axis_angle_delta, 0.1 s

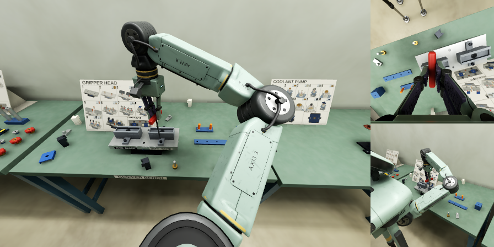R 623 128 250, 0 0 -100, 31 95 0, 15. Base. Head 1 41. Camera 240 2 538, 76 2 -65, 2 -100 0

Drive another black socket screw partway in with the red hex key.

position: 0.0 0.7 0.1; rotation: 0.00 -0.02 1.00 11.9; gripper: 0.0
base: 0.0 0.0 0.0
